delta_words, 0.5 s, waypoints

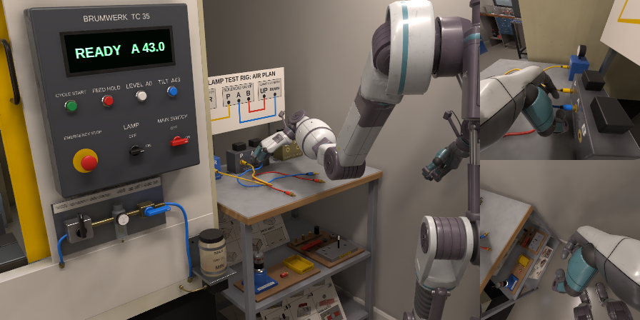R 610 556 1495, -76 66 0, 47 54 69, 15, tips 24 33 133, 26 83 135, 8 55 93. L 49 594 1910, -49 80 34, 61 3 79, 17, tips 24 -32 134, 25 -84 135, 9 -54 92. Base. Camera 645, -2 29 96, 100 5 0

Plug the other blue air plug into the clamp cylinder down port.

R right 0 open 1t500500500i500500501m500500500 L right 13 up 23 near 18 cw 12 close 1t500500499i500501500m500500500
